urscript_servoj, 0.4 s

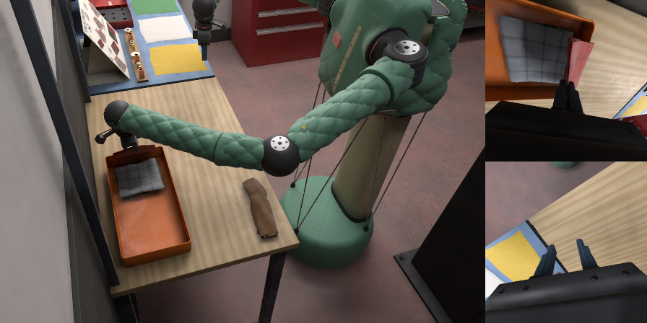R joints 87 67 -87 128 -91 91 -103, 599 -307 1062, 0 0 -100, 26 96 0, 40. L joints 80 26 -83 68 98 -84 -141, 948 81 977, -13 -27 -95, 0 -96 28, 4. Torso joints 732. Base. Camera 967 1176 2011, -25 -65 -72, -95 31 5
servoj([1.5156, 1.1674, -1.5188, 2.2422, -1.5957, 1.5841, -1.8009]) # right
rq_move(162) # right
servoj([1.3969, 0.4491, -1.4484, 1.1834, 1.7026, -1.4655, -2.4555]) # left
rq_move(246) # left
set_torso([0.732])
set_base([0.000, 0.000, 0.0000])

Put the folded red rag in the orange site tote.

servoj([1.5159, 1.1667, -1.5188, 2.2425, -1.5957, 1.5846, -1.8000]) # right
servoj([1.3793, 0.4740, -1.4305, 1.1883, 1.7146, -1.4546, -2.4842]) # left
rq_move(254) # left
